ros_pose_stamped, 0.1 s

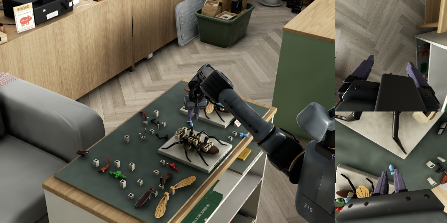R 3 -838 908, -8 -23 -97, 91 -41 2, 19. L 462 -37 707, 0 0 -100, 0 -100 0, 94. Base. Camera 1135 634 2110, -47 -70 -54, -84 55 2
right_pose: {position: {x: 0.0034, y: -0.8383, z: 0.9076}, orientation: {x: 0.833, y: 0.540, z: -0.097, w: 0.075}}
right_gripper: {position: 0.0194}
left_pose: {position: {x: 0.4620, y: -0.0370, z: 0.7073}, orientation: {x: 1.000, y: 0.000, z: 0.000, w: 0.000}}
left_gripper: {position: 0.0940}
base: {forward: 0.0000, left: 0.0000, turn_left: 0.000}

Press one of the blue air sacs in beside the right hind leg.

right_pose: {position: {x: 0.0035, y: -0.8374, z: 0.9008}, orientation: {x: 0.832, y: 0.541, z: -0.098, w: 0.075}}
left_pose: {position: {x: 0.4615, y: -0.0366, z: 0.7069}, orientation: {x: 1.000, y: 0.000, z: 0.000, w: 0.000}}
base: {forward: 0.0000, left: 0.0001, turn_left: 0.000}
